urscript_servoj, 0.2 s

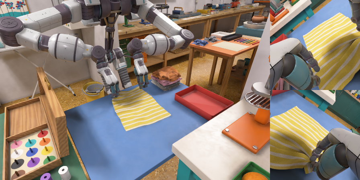R joints 92 74 -103 136 24 -64 85, 516 -281 55, -1 0 -100, 100 -6 -1, 0, tips 24 54 149, 32 71 154, 7 66 152. L joints 78 26 -87 125 22 -95 85, 519 -83 53, -2 1 -100, -99 12 2, 9, tips 20 -44 152, 31 -74 155, 5 -72 155. Torso joints 487. Base. Camera 1302 -621 585, -73 46 -51, 55 83 -5
servoj([1.6090, 1.3000, -1.8036, 2.3676, 0.4135, -1.1085, 1.4807]) # right
rq_move(255) # right
set_thumb([0.024, 0.054, 0.149]) # right
set_index([0.032, 0.071, 0.154]) # right
set_middle([0.007, 0.066, 0.152]) # right
servoj([1.3635, 0.4623, -1.5271, 2.1822, 0.3763, -1.6546, 1.4871]) # left
rq_move(235) # left
set_thumb([0.020, -0.044, 0.152]) # left
set_index([0.031, -0.074, 0.155]) # left
set_middle([0.005, -0.072, 0.155]) # left
set_torso([0.487])
set_base([0.000, 0.000, 0.0000])

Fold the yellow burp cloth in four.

set_thumb([0.025, 0.076, 0.139]) # right
set_index([0.029, 0.051, 0.145]) # right
set_middle([0.007, 0.061, 0.149]) # right
servoj([1.3602, 0.4614, -1.5309, 2.1858, 0.3621, -1.6617, 1.4944]) # left
rq_move(218) # left
set_thumb([0.020, -0.039, 0.153]) # left
set_index([0.030, -0.077, 0.155]) # left
set_middle([0.006, -0.076, 0.155]) # left
